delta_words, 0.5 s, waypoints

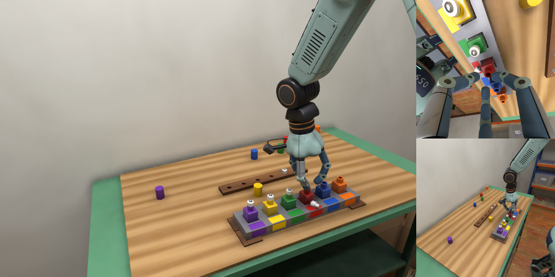R 245 415 598, 18 98 -5, 54 -5 84, 26, tips 0 -21 146, 18 11 146, -18 10 146. Base. Camera 1376, -3 42 91, 100 6 0

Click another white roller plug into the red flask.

R right 4 down 2 near 12 tipaway 10 cw 58 tipleft 5 open 1t500500500i500500499m500500500 B500500500
